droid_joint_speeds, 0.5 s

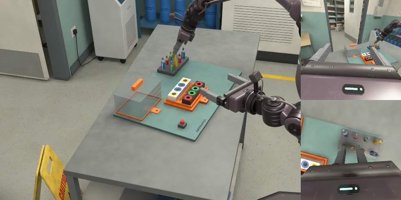R joints 108 65 -117 83 -56 0 -69, 613 -438 125, 43 -1 -90, -3 -100 0, 28. L joints -8 37 50 143 -67 12 -103, 425 219 375, 73 -68 -7, -69 -73 -3, 110. Torso joints 740. Base. Camera 454 1279 1087, 14 -80 -59, -99 -13 -5

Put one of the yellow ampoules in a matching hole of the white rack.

[-0.03, -0.01, 0.00, -0.03, 0.03, -0.02, 0.04, 0.75, 0.00, 0.00, 0.00, 0.00, 0.00, 0.00, 0.00, 0.00, 0.000, 0.000, 0.000, 0.000]
